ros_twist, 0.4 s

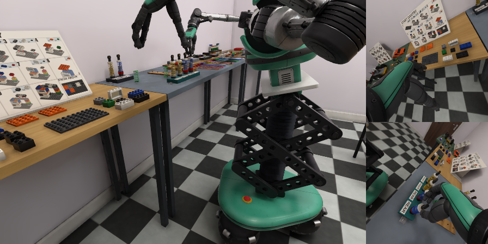R 468 -234 935, -1 -1 -100, 19 98 -2, 25, tips 14 26 125, 23 67 125, 6 67 126, -10 41 66, -22 39 59. L 362 431 1020, -1 -1 -100, -98 -19 1, 96, tips 15 12 123, 21 -106 124, 4 -106 125, -13 -107 122, -28 -104 102. Base. Camera 139 951 1042, 29 -87 -41, -95 -30 -3

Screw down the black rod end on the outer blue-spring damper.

right_twist: {linear: {x: 0.003, y: -0.007, z: 0.000}, angular: {x: 0.01, y: 0.02, z: 1.83}}
right_gripper: {position: 0.013}
right_thumb: {thumb_x: 0.002, thumb_y: 0.018, thumb_z: 0.000}
right_index: {index_x: 0.000, index_y: -0.012, index_z: 0.000}
right_middle: {middle_x: 0.000, middle_y: -0.017, middle_z: 0.000}
right_ring: {ring_x: 0.000, ring_y: 0.000, ring_z: 0.000}
right_little: {little_x: 0.000, little_y: 0.000, little_z: 0.000}
left_twist: {linear: {x: 0.000, y: 0.000, z: 0.000}, angular: {x: 0.00, y: 0.00, z: 0.00}}
left_gripper: {position: 0.096}
left_thumb: {thumb_x: 0.000, thumb_y: 0.000, thumb_z: 0.000}
left_index: {index_x: 0.000, index_y: 0.000, index_z: 0.000}
left_middle: {middle_x: 0.000, middle_y: 0.000, middle_z: 0.000}
left_ring: {ring_x: 0.000, ring_y: 0.000, ring_z: 0.000}
left_little: {little_x: 0.000, little_y: 0.000, little_z: 0.000}
cmd_vel: {linear: {x: 0.000, y: 0.000}, angular: {z: 0.000}}
